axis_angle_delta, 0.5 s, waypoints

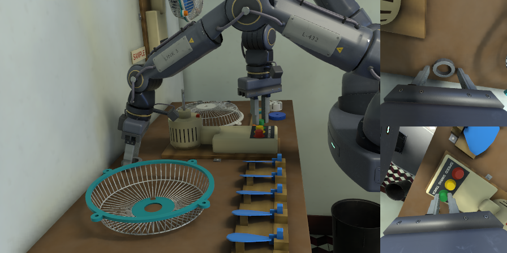R 362 -15 79, 0 0 -100, 81 59 0, 19. L 693 134 20, 28 3 -96, -11 99 0, 70. Base. Camera 311 1009 407, 23 -92 -31, -97 -21 -8

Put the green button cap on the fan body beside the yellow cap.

right position: 0.0 0.0 -0.6; gripper: 1.4
left position: 0.0 0.1 -0.3; rotation: 0.25 0.85 -0.46 0.3; gripper: 4.8
base: 0.0 0.0 0.0
